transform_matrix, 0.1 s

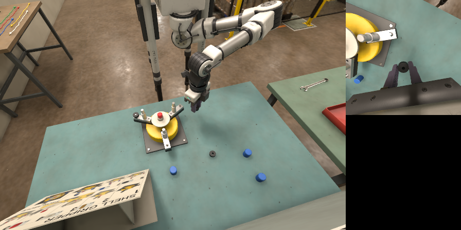R 590 -44 132, 1 1 -100, -56 83 0, 27. Base. Camera 998 -224 679, -58 10 -81, 24 97 -5
matrix: -0.826 -0.564 0.009 0.590 -0.564 0.826 0.006 -0.044 -0.010 0.000 -1.000 0.132; gripper: 0.027
base: 0.000 0.000 0.000

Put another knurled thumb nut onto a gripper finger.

matrix: -0.559 -0.829 0.003 0.567 -0.829 0.559 -0.001 -0.066 0.000 -0.003 -1.000 0.141; gripper: 0.000
